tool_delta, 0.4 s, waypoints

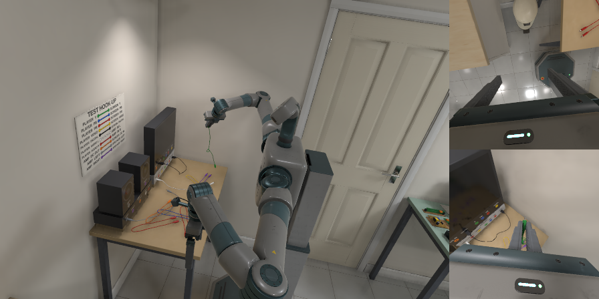R -18 708 1687, -25 76 60, 92 0 39, 10. L -9 803 717, 0 100 0, 16 0 99, 128. Base. Camera 1918, 6 46 89, 99 -13 0

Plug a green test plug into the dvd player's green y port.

R500500500500500500490 L500500500 B500500500
